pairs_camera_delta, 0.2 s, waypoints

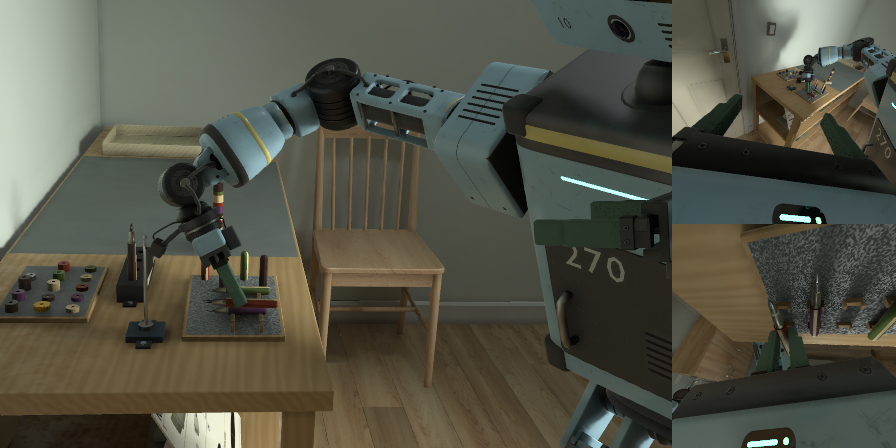R -162 123 1333, 44 89 11, -14 -6 99, 14. L 213 -2 705, -77 0 64, 63 -15 76, 110. Base. Camera 587, 6 -95 -30

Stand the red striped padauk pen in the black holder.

R: position x=-14 y=-21 z=+9 rotation rx=-1.0 ry=-2.5 rz=+6.1 grip=-14 | L: position x=+0 y=+0 z=+0 | base forward=+0 left=+0 turn_left=+0.0
